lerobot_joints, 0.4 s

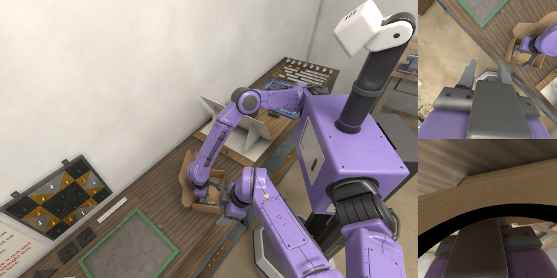R joints 108 -14 27 69 -15 -54 64, 521 7 64, -5 1 -100, -10 -100 0, 26. L joints 138 63 56 139 -69 -86 98, 425 193 312, 43 -1 -90, -2 -100 0, 50. Torso joints 820. Base. Camera 386 493 976, 12 -69 -72, -99 -8 -9
{"right_j1.pos": 107.6, "right_j2.pos": -13.8, "right_j3.pos": 27.3, "right_j4.pos": 68.9, "right_j5.pos": -15.3, "right_j6.pos": -53.6, "right_j7.pos": 63.6, "right_grip.pos": 27, "left_j1.pos": 138.0, "left_j2.pos": 63.0, "left_j3.pos": 55.7, "left_j4.pos": 139.1, "left_j5.pos": -68.9, "left_j6.pos": -86.5, "left_j7.pos": 98.1, "left_grip.pos": 53, "t1.pos": 820.0, "forward.pos": 0.0, "left.pos": 0.0, "turn_left.pos": 0.0}

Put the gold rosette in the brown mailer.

{"right_j1.pos": 127.5, "right_j2.pos": -8.2, "right_j3.pos": 33.7, "right_j4.pos": 79.6, "right_j5.pos": -8.4, "right_j6.pos": -64.5, "right_j7.pos": 70.8, "right_grip.pos": 27, "left_j1.pos": 138.0, "left_j2.pos": 63.1, "left_j3.pos": 55.7, "left_j4.pos": 139.2, "left_j5.pos": -68.9, "left_j6.pos": -86.5, "left_j7.pos": 98.1, "left_grip.pos": 53, "t1.pos": 819.9, "forward.pos": 0.0, "left.pos": 0.0, "turn_left.pos": 0.0}
